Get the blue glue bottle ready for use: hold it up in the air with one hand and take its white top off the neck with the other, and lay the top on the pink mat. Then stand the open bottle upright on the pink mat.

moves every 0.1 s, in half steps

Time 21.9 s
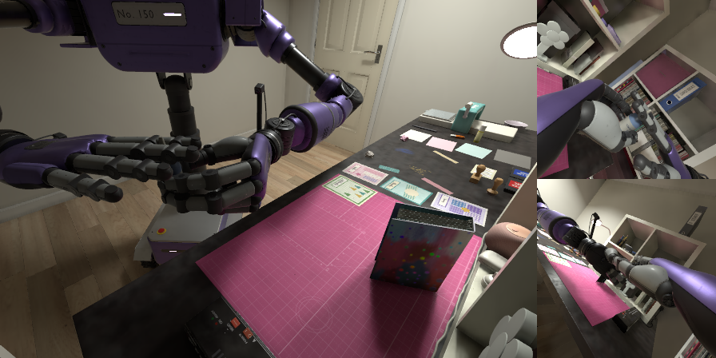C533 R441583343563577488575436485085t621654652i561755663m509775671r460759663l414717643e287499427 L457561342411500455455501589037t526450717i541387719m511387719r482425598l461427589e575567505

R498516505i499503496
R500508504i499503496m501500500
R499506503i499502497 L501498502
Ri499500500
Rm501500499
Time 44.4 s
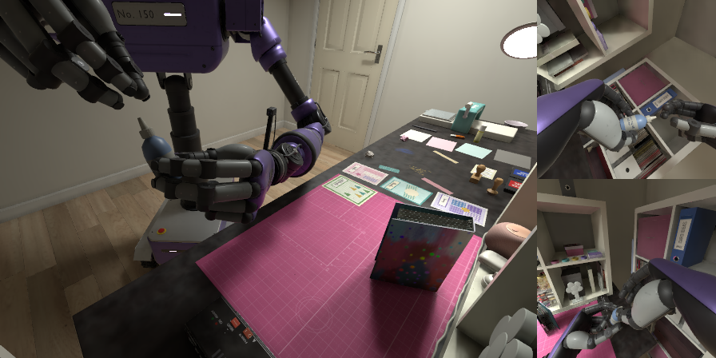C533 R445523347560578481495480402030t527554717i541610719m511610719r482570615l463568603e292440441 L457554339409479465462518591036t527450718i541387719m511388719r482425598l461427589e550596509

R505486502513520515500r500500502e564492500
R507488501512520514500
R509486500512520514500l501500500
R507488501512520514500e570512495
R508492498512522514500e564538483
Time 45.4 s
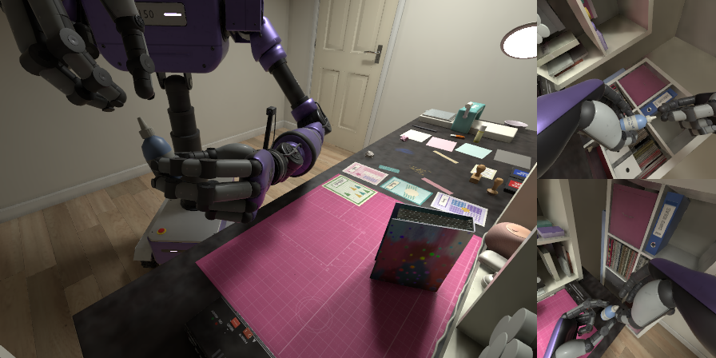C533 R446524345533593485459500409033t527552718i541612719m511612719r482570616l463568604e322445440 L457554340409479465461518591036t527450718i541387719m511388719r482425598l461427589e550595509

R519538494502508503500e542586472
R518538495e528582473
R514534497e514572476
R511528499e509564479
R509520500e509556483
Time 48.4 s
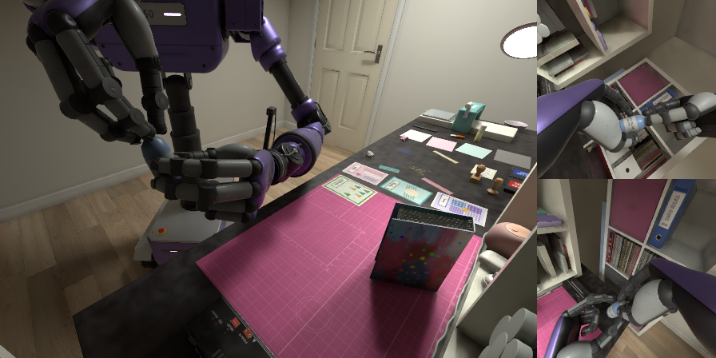C533 R451536342532593484457499410008t526562717i541594719m511600719r483571607l463570596e328468433 L457554339409479465462518591046t526455718i542382719m511383719r482425598l461427589e550595509

Rt501514496i498493498m499492497r500501495l500501496 Lm500490500r500502506l501502505
Rt501514496i498492497m500491497r500501495l500501496 Lt500506500r500503512l502503509
Rr499501495l500501496 Lt500501500l501501506
Lr500499506l500500505
Rt501515496r499502497l500501497 Lt500499500r500500504l501500503
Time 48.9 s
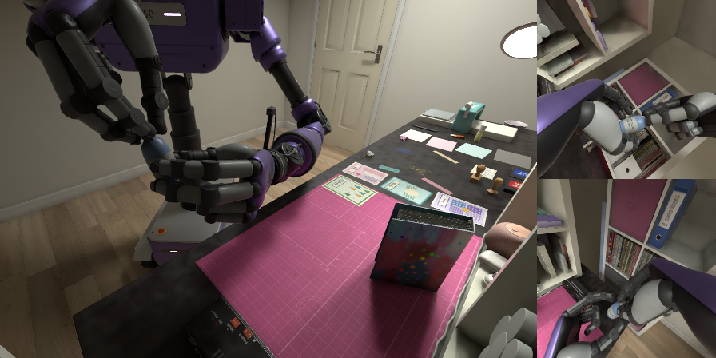C533 R451536342532593484457499410008t526562717i541594719m511599719r482572600l462572590e328468433 L457554339409479465462518591063t526463718i542374719m511374720r482428612l462430600e550595509

Ll501500503
Lr500501502
Rr500503499 Lr500501502l501501502
hold
hold
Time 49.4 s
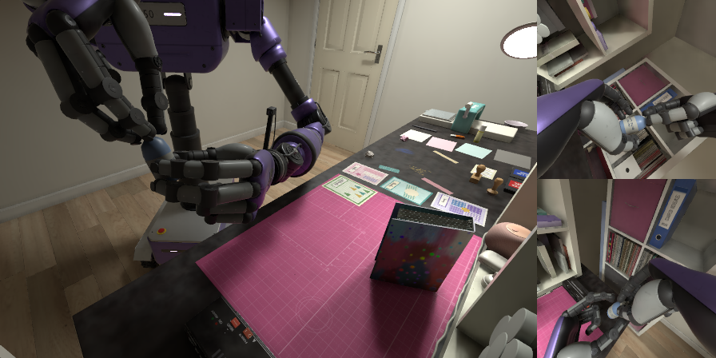C533 R451536342532593484457499410008t526562717i541594719m511599719r483575598l462573589e328468433 L457554339409479465462518591062t526462718i542374719m511374720r483430616l463432604e550595509

L500494504502498492500
Rt500515495i499494498 L500490504506494483500
L499482507509492475500
L498482508510494469500
L498480505511494466500
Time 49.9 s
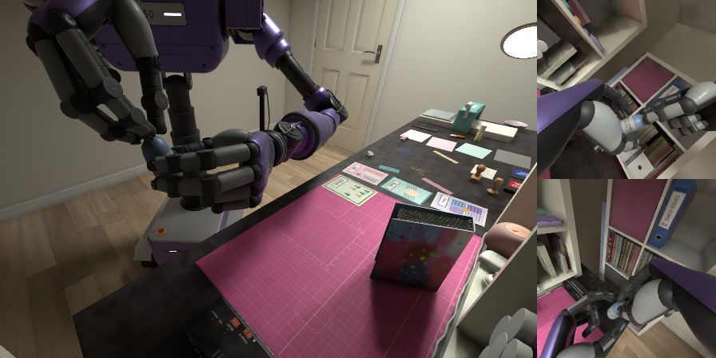C533 R451536342532593484457499410008t526563717i542594719m511600719r483576598l462573589e328468433 L457553340409499458459519589062t526462718i542374719m511374720r483430616l463432604e564582507

L500482504511494466500
L501484506511494466500
L501486506511496466500e554370445
L498486505511496466500e537388447
L497486506511498466500e523402448
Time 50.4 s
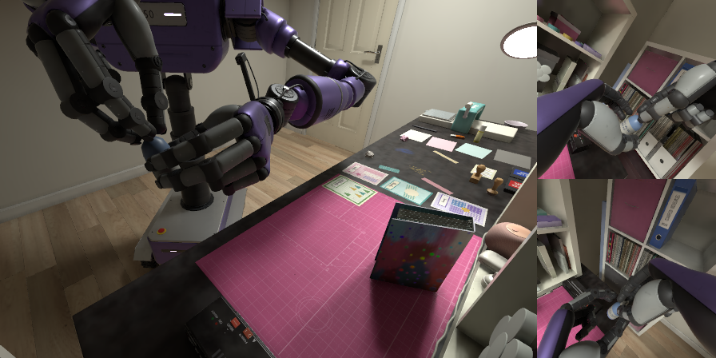C533 R451536342532593484457499410008t526563717i542594719m511600719r483576598l462573589e328468433 L457551340416528453457521588062t526462718i542374719m511374720r483430616l463432604e582551498

L497484506511496466500e510418448
L494482506511496466500e500430447
L491482505512496464500
L491484505512496464500
L491484505513496465500
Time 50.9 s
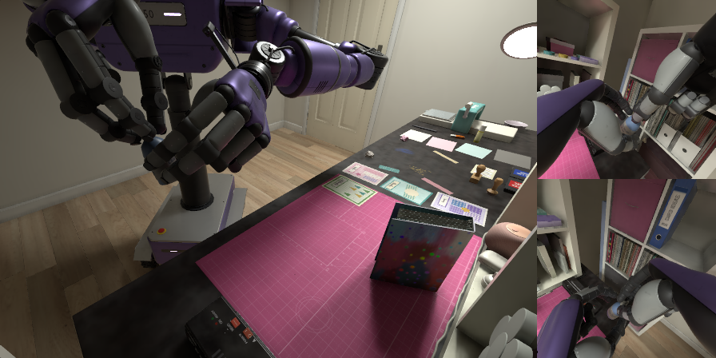C533 R451536342532593484457499410008t526563717i542594719m511600719r483576598l462573589e328468433 L457550340433556452458524587062t526462718i542374719m511374720r483430616l463432604e584533488

L489486504512496468500
L489486504511496471500
L489488504509496475500
Rt500514496m500490496 L494490501506498483500
hold
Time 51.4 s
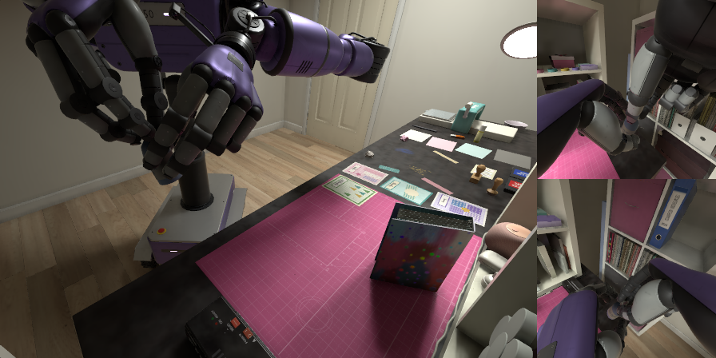C533 R451536342532593484457499410008t526562717i542594719m511600720r483576598l462573589e328468433 L456548341449573454459526587062t526462718i542374719m511374720r483430616l463432604e579526477

hold
L498496501
hold
hold
hold
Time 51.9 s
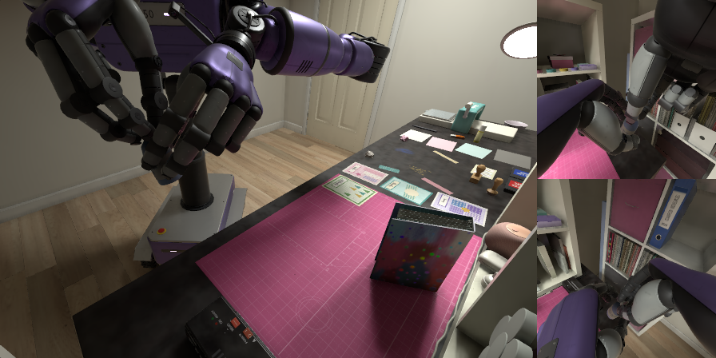C533 R451536342532593484457499410008t526562717i542594719m511599720r483576598l462573589e328468433 L456548341449573455460526588062t526462718i542374719m511374720r483430616l463432604e579526476

L498498501
hold
hold
hold
L497500504501500502500t500495500i500505500m500505500
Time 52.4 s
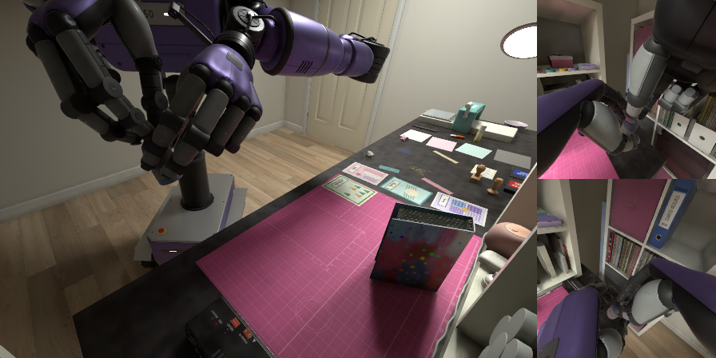C533 R451536342532593484457499410008t526562717i542594719m511599720r483576598l462573589e328468433 L456548340449573455459526588062t526462718i542374719m511374720r483430616l463432604e579526476

L495502503502500503500t500494500
L496504500504500503500t500494500i500505500m500506500
L496502500504500503500t500495500i500505500m500505500
Lt500495500i500505500m500505500
Lt500495500i500506500m500506500
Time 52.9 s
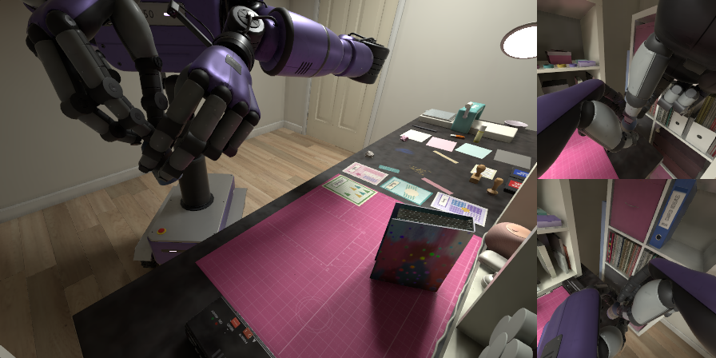C533 R451536342532593484457499410008t526562717i542594719m511600720r483576598l462573589e328468433 L455550340447573457459522588043t527453718i542383720m511384720r483430616l463432604e578526475

Lt500495500i500505500m500506500
Ri499495498m499490495 Lt499500500i500506500m500501500
Li500506500
Li500506500
Lt500496499i499501500m500502499
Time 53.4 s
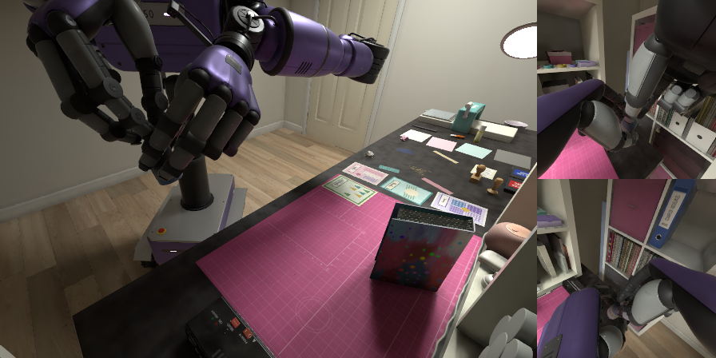C533 R451536342532593484457499410008t526562717i542594719m511599719r483576598l462573589e328468433 L455549340447573457459523588039t526453718i542391720m511385720r483430616l463432604e578526475

Lt501487497i499503498m500506498r500500497l500500498
Lt502479495i498507497m500510497r500500495l501499495
Lt502474493i498511496m500512495r500500495
R499498503498492501500 Lm499512496r500500495l501499496
R499498503486460508500t499512497i499497499m499491496 Lt502476494r500499495l501499496
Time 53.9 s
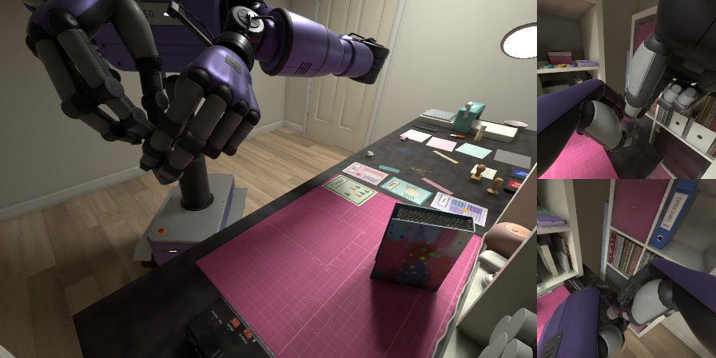C533 R451536342532593484462497407008t527562717i542594719m511599719r483576598l462573589e327468433 L455550340447573457459523588035t527450717i541391719m511386719r483430609l463430598e578526475

R497498504475424512500 Lr500499495l501499496
R495498503470412512500t499513496i499496499e382534477 Lr500499495l501499496
R493496504473418508500t500514496 L499496503r500499495l500499496
R497496504476428507500t499513496
R497498504481442504500e443528493 Lt501477494r499499496l500499497
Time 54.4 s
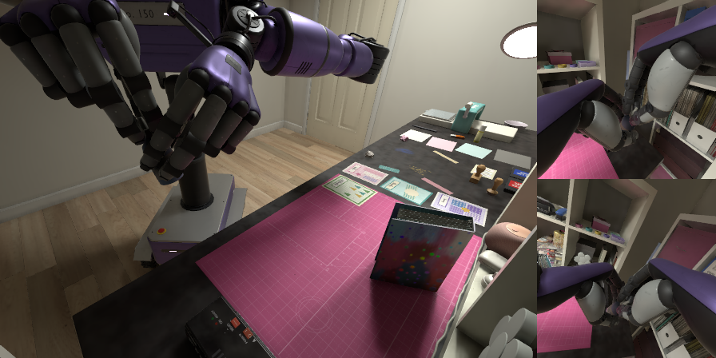C533 R451536342529594484536474411008t527563717i542594719m510599719r483576598l462573589e302471429 L455550340447573457459523588035t527449718i541391719m510386719r483429602l463429592e578526475

R497498502485454502500
R496496500487458501500e472526495 Li499511497r499498497l500498498
R497498502487460501500t499511497
R496498500487462501500 Lr500497499
R497498502488464502500
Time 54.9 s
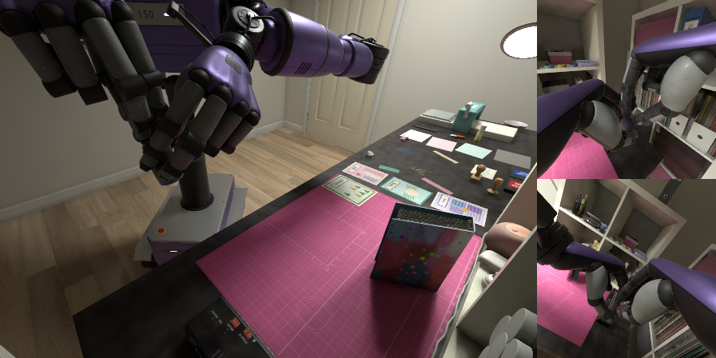C533 R451536342530594485569467436008t527562717i542594719m510599719r483576598l462573589e294473429 L455550340447573457459523588035t527449718i542391719m510386719r483426599l462426589e578526475

R498498501488466502500
R498498501488468502500
R497498502489468501500e515568489 Le489510488
R498498501489466501500 Le490500487
R498498501488464502500
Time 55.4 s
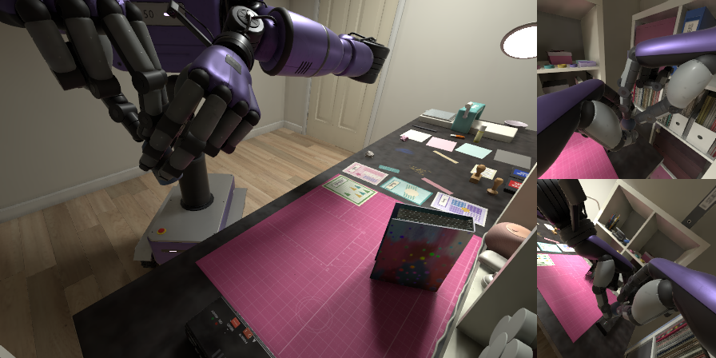C533 R451536342531594484587465466008t526562717i542594719m510599719r483576598l462573589e294484427 L455549340447573456459523588035t527449718i542391719m510386719r483425599l462426589e578526475

R498500501487462505500
R498500501487460505500e565566493
R501500502487460505500
R501498502488462507500
R500500504491470505500
